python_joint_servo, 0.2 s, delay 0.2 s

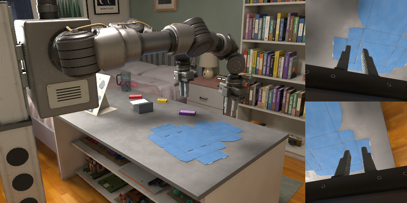R joints 95 1 -131 37 -63 39 -47, 692 -171 794, -1 7 -100, 1 -100 -7, 26. L joints 94 -1 -125 36 -68 34 -47, 687 150 795, 0 -7 -100, 1 -100 7, 26. Torso joints 624. Base. Camera -112 -973 1209, 45 83 -31, 87 -49 -3
right.servo_j([1.660, 0.009, -2.290, 0.644, -1.107, 0.672, -0.819])
right.gripper.move(0.026)
left.servo_j([1.642, -0.013, -2.188, 0.621, -1.184, 0.592, -0.823])
left.gripper.move(0.026)
torso.move(0.624)
base.move(0.000, 0.000, 0.000)

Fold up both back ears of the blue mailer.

right.servo_j([1.665, 0.011, -2.285, 0.649, -1.113, 0.670, -0.820])
left.servo_j([1.647, -0.012, -2.184, 0.625, -1.190, 0.590, -0.823])
torso.move(0.580)
